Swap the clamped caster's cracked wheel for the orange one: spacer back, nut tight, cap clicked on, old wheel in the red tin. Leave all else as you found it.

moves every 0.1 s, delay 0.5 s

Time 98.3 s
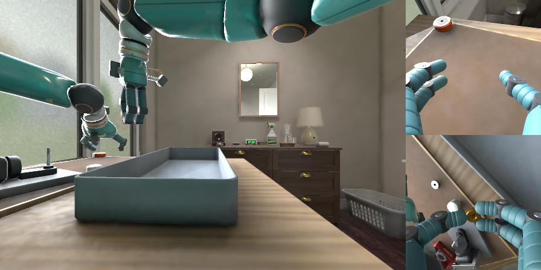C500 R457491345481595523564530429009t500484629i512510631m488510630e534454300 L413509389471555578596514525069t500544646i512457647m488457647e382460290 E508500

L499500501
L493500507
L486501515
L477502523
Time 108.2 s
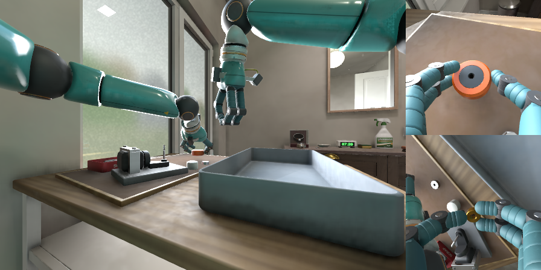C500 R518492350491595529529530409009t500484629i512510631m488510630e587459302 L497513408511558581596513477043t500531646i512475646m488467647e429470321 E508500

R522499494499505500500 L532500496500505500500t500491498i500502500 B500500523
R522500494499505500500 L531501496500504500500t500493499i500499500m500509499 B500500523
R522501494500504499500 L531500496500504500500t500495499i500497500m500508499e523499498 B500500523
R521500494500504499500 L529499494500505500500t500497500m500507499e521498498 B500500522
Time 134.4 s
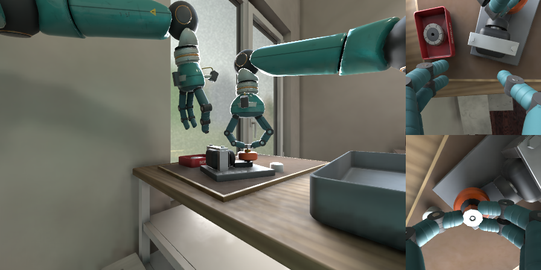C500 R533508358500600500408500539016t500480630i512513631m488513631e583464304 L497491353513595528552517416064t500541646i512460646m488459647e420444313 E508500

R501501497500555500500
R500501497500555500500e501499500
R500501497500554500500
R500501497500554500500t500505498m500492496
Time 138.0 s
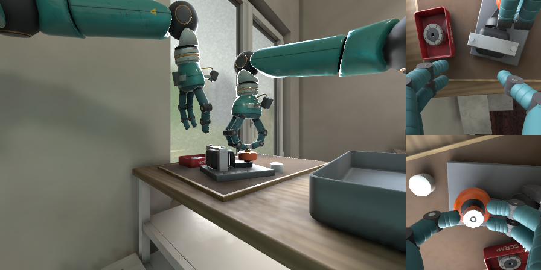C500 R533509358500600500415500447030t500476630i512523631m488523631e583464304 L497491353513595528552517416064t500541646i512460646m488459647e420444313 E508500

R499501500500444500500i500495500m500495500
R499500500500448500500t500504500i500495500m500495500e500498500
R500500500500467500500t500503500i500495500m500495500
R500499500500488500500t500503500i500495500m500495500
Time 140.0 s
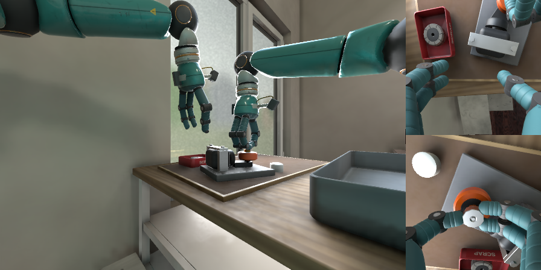C500 R533509358500600500425500434015t500482629i512514630m488514630e583465304 L497491353513595528552517416064t500541646i512460646m488459647e420444313 E508500

R500499498500556500500
R499500498500556500500
R499500498500556500500
R499499498500556500500e500498500
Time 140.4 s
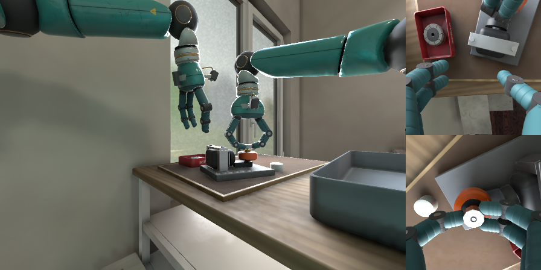C500 R533509358500600500401500511015t500482629i512514630m488514630e583465304 L497491353513595528552517416064t500541646i512460646m488459647e420444313 E508500

R499499498500556499500
R498499498501556500500
R498500499501556500500i500494498m500494497
R498500499500556500500e499498500
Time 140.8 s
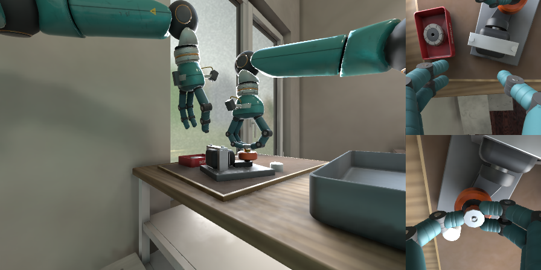C500 R533509358500600500442500581015t500482629i512515630m488514631e583464304 L497491353513595528552517416064t500541646i512460646m488459647e420444313 E508500

R498499499500556500500
R499499500501556500500
R499500500501556500500
R499499500500556500500e499498500
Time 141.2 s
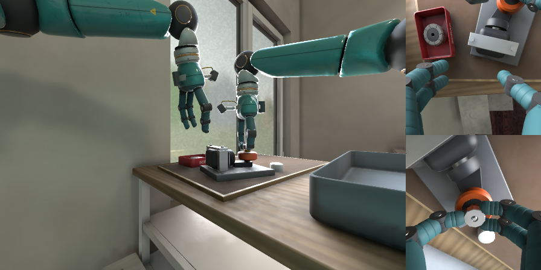C500 R533509357500600500522500598015t500483629i512515631m488514631e583465304 L497491353513595528552517416064t500541646i512460646m488459647e420444313 E508500

R499499500500556500500t500504498i500495498m500495497
R499499500500556500500t500501499i500498499m500498499
R499500500501548500500t500499500i500501500m500501500
R499500500500509500500t500498500i500502500m500502500
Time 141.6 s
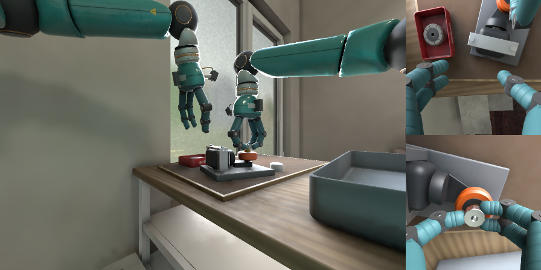C500 R533509357500600500587500549015t500483629i512515631m488514631e583464304 L497491353513595528552517416064t500541646i512460646m488459647e420444313 E508500

R500500500500468500500t500497500i500503500m500503500e500497500
R500500499500448500500t500496500i500504500m500504500
R500499499500444500500t500496500i500506499m500508500
R500500500499444500500t500497500i500506499
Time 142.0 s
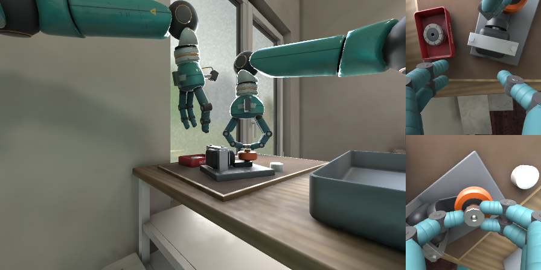C500 R533509358500600500595500469016t500482629i512516631m488515631e583464304 L497491353513595528552517416064t500541646i512460646m488459647e420444313 E508500

R500500500499444500500i500503499m500504500e499499500
R501501500500444500500m500501500
R501500499500444500500i500499500
R501501499500445500500
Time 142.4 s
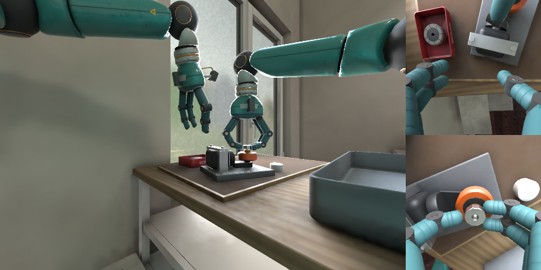C500 R533509357500600500599500514024t500478629i512520631m488518631e583464304 L497491353513595528552517416064t500541646i512460646m488459647e420444313 E508500

R501500500500444500500e500498501
R501500500499444500500
R500499500499444500500
R500500500500444500500
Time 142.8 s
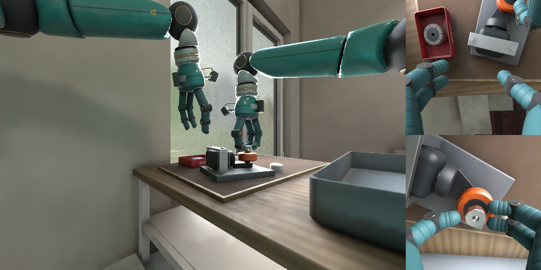C500 R533509357500600500556500583031t500476629i512524630m488524631e583465304 L497492353513595528552517416064t500541646i512460646m488459647e420444313 E508500

R501500501500444500500e500498500
R501500501500444500500
R500500501500444500500
R500501500499444500500
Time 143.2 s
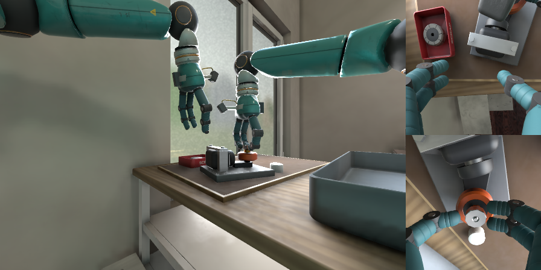C500 R533509357500600500476500597031t500476629i512523630m488524631e583465304 L497492353513595528552517416064t500541646i512460646m488459647e420444313 E508500

R500500500499444500500e501497499
R500500501500444500500
R500499501500445500500
R500499501500444500500
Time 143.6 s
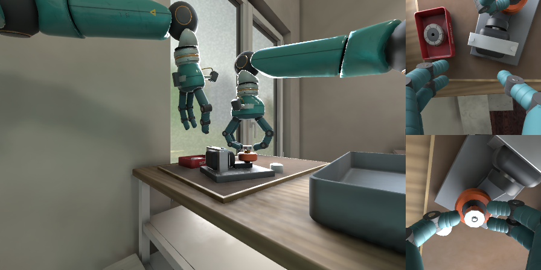C500 R533509357500600500412500547031t500476629i512523630m488524631e583465304 L497492353513595528552517416064t500541646i512460646m488459647e420444313 E508500

R500500500500444500500
R499500500499444500500e500498499
R499501500499444500500
R499500500500444500500
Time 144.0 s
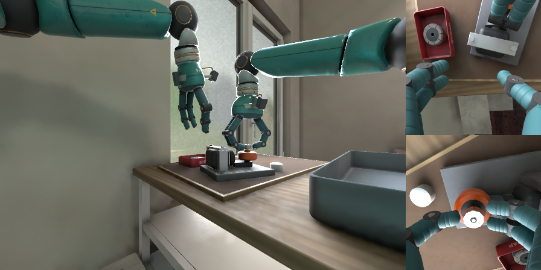C500 R533509358500600500406500466031t500476629i512523630m488524631e583464304 L497491353513595528552517416064t500541646i512460646m488459647e420444313 E508500

R499500500500444500500t500504500i500496500m500495500
R499500500500444500500t500505500i500495500e498498501
R500500500500448500500i500495500m500495500
R500499500500467500500t500503500i500495500m500495500
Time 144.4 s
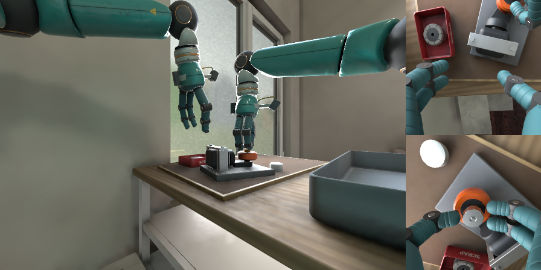C500 R533509358500600500462500408031t500476629i512523630m488524631e583464304 L497491353513595528552517416064t500541646i512460646m488459647e420444313 E508500

Rt500502500i500495500m500495500
Rt500497500i500495500m500495500
R500500500500500500500i500501500m500495500
Rt500501499i500499499m500499499
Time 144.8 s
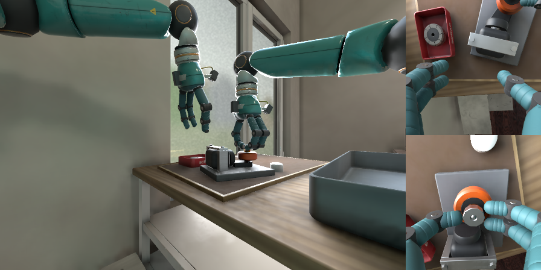C500 R533509358500600500542500409023t500480629i512520630m488520631e583465304 L497491353513595528552517416064t500541646i512460646m488459647e420444313 E508500

Rt500505498i500497498m500498498
Rt500507497i500495498m500496497
R500500500500506500500t500508497i500493497m500494497
R500500500500526500500t500506497
R500500500500545500500t500506497m500494497e500498500
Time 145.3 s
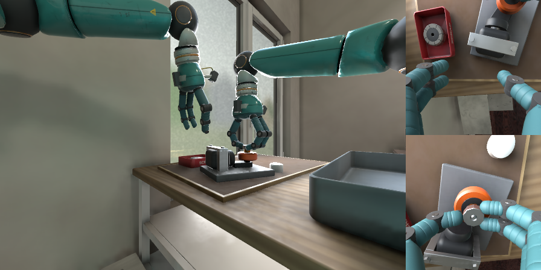C500 R533509358500600500559500419020t500478630i512516631m488514631e583464304 L497491353513595528552517416064t500541646i512460646m488459647e420444313 E508500

R500500500500554500500t500507497i500493497m500493497
R501499500501556500500t500508497
R501500500501556500500t500509496i500492497m500492497
R501500499500556500500t500511495i500491496m500491496e499498501
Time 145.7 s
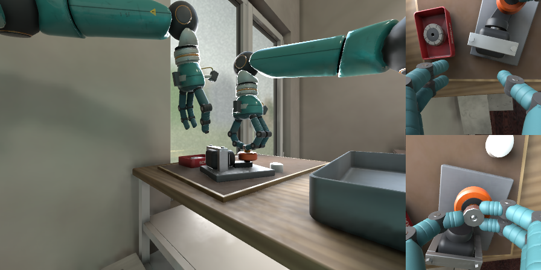C500 R533509358500600500552500415015t500482629i512515630m488514630e583465304 L497491353513595528552517416064t500541646i512460646m488459647e420444313 E508500

R501500499500556500500t500511494
R501500499500556500500
R501500499500556500500
R501500499500556500500e501498500
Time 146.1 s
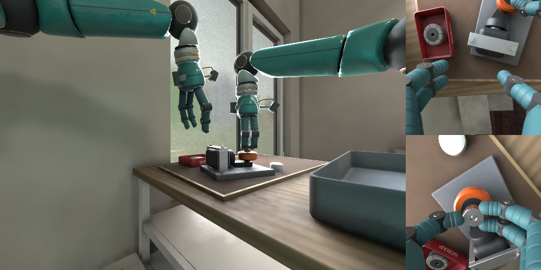C500 R533509358500600500476500403015t500482629i512514630m488513630e583464304 L497491353513595528552517416064t500541646i512460646m488459647e420444313 E508500

R500500498500556500500
R500500498500556500500
R500500498500556500500
R500500498500556500500e501499500
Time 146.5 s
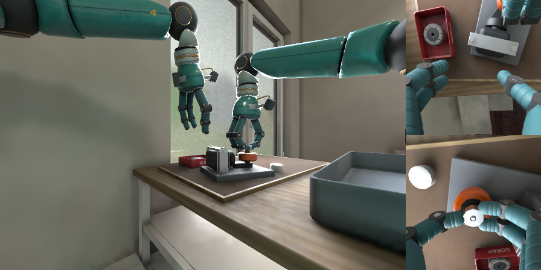C500 R533509358500600500412500453014t500482629i512514630m488513630e583465304 L497492353513595528552517416064t500541646i512460646m488459647e420444313 E508500

R500500498500556499500
R499499498500556499500
R499499498501556500500
R499500498501556500500e502498499
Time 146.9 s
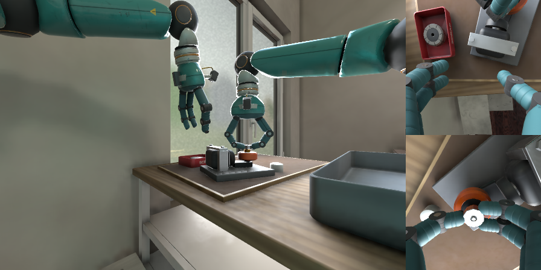C500 R533509358500600500406500534014t500482629i512514630m488513631e583464304 L497491353513595528552517416064t500541646i512460646m488459647e420444313 E508500

R498500498500556500500
R498499499500556500500
R498499499500556500500
R498500499501556500500e500499500
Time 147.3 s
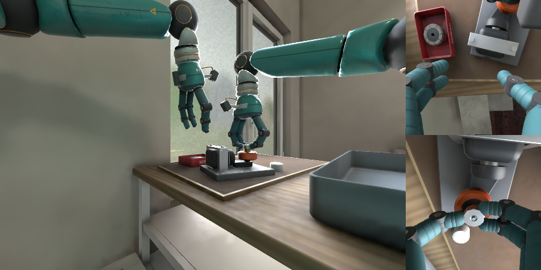C500 R533509358501600500463500593014t500483629i512514630m488513631e583464304 L497491353513595528552517416064t500541646i512460646m488459647e420444313 E508500

R498500499501556500500
R498499500500556500500
R498499500500556500500
R499499500501556500500t500507497i500493497m500493497e500498500
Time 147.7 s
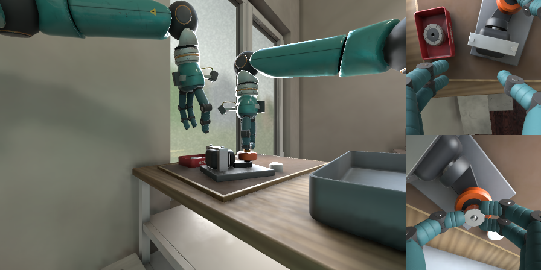C500 R533509357500600500544500590014t500483629i512514630m488513631e583464304 L497491353513595528552517416064t500541646i512460646m488459647e420444313 E508500

R499499500501556500500t500502499i500498499m500498499
R499499500500545500500t500499500i500501500m500501500
R499500500500505500500t500498500i500502500m500502500
R499500500500465500500t500497499i500503499m500503499e500498500
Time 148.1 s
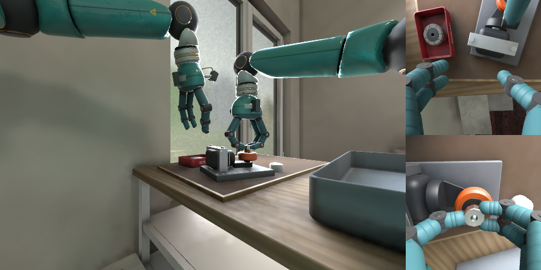C500 R533509357500600500596500527014t500483629i512514630m488513631e583465304 L497492353513595528552517416064t500541646i512460646m488459647e420444313 E508500

R500500499500447500500t500496499i500504499m500505499
R500500499500444500500t500495500i500506499m500509499
R500500500499444500500t500497501i500506500m500508500
R500501500499444500500i500503500m500504500e501498499
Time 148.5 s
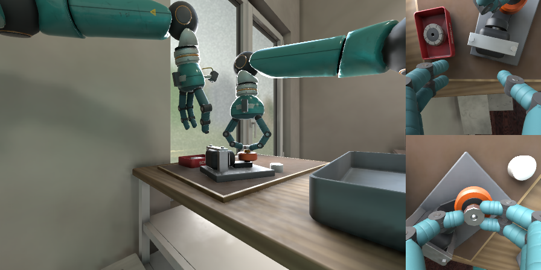C500 R533509358500600500592500461017t500481629i512516631m488515631e583465304 L497492353513595528552517416064t500541646i512460646m488459647e420444313 E508500

R501501500500444500500
R501500500500444500500i500499500m500499500
R501499500499444500500
R500500499499444500500
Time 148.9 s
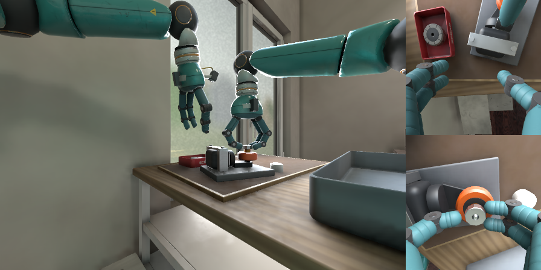C500 R533509357500600500593500535028t500477629i512522630m488521630e583465304 L497491353513595528552517416064t500541646i512460646m488459647e420444313 E508500

R500500500500444500500e500498500
R501500500500444500500
R501500500500444500500
R501501500499444500500
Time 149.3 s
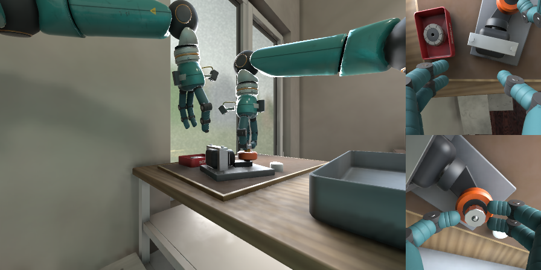C500 R533509357500600500536500593031t500476630i512523630m488523630e583464304 L497491353513595528552517416064t500541646i512460646m488459647e420444313 E508500

R501500501499444500500e501498499
R500500501500444500500
R500500501500444500500
R500500500499444500500
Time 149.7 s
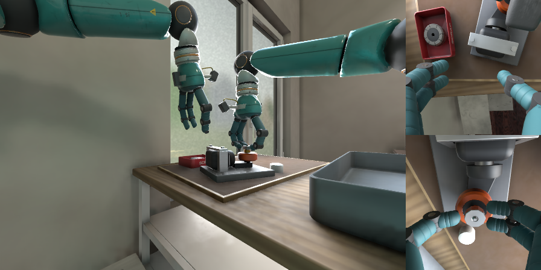C500 R533509357500600500455500589030t500476630i512523630m488523630e583465304 L497492353513595528552517416064t500541646i512460646m488459647e420444313 E508500

R500500500499444500500e499498500
R500500501500444500500
R500500501500444500500
R499501500500444500500
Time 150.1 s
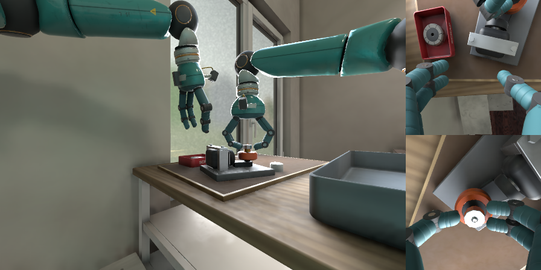C500 R534509357500600500404500526030t500476630i512523630m488523630e584464304 L497491353513595528552517416064t500541646i512460646m488459647e420444313 E508500

R499500500500444500500e500498500
R499500500499444500500
R500500500499444500500
R499501500500444500500t500505500i500495500m500495500
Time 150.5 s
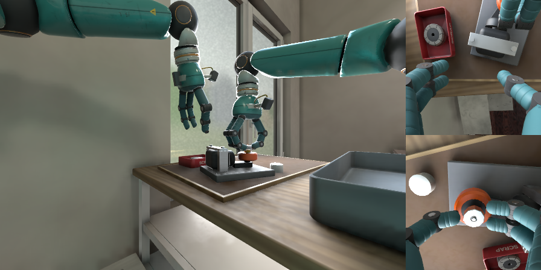C500 R534509358500600500416500446030t500476630i512523630m488523630e583464304 L497491353513595528552517416064t500541646i512460646m488459647e420444313 E508500

R499500500500444500500e500498500
R499500500500449500500i500495500m500495500
R500500500500470500500t500503500i500495500m500495500
R500500500500490500500i500495500m500495500
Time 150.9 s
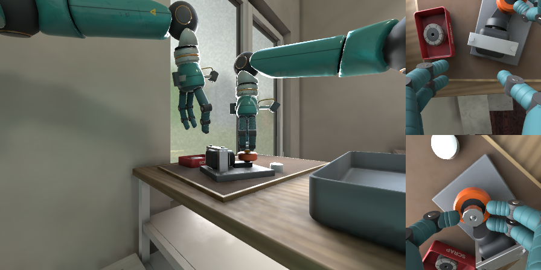C500 R533509358500600500484500401030t500476630i512523630m488523630e583464304 L497492353513595528552517416064t500541646i512460646m488459647e420444313 E508500

Rt500498500i500500501m500495500
R500500500i500501500m500495500
R500500500500505500500t500503498i500497498m500498499
R500500500500525500500t500508496i500493497m500496497
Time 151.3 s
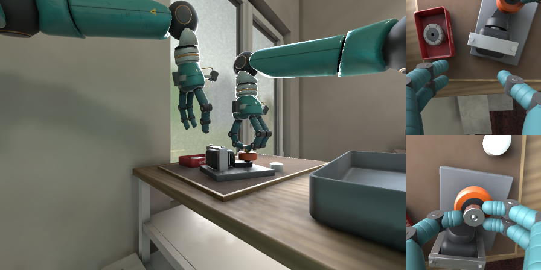C500 R533509358500600500556500417021t500480630i512518630m488518630e583464304 L497491353513595528552517416064t500541646i512460646m488459647e420444313 E508500

R500500501500546500500
R501500501500555500500t500507497m500495497e501498499
R501500500501556500500t500507496i500494497m500494497
R501499500501556500500t500508496i500493497m500493497
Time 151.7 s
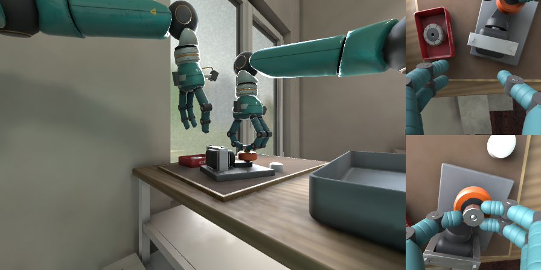C500 R533509358500600500558500419019t500479630i512517631m488514631e583464304 L497491353513595528552517416064t500541646i512460646m488459647e420444313 E508500

R501499499500556500500t500509495i500492496m500492496
R501500499500556500500t500510495e499499501
R501500499500556500500t500512494i500491496m500491496
R501499499500556500500
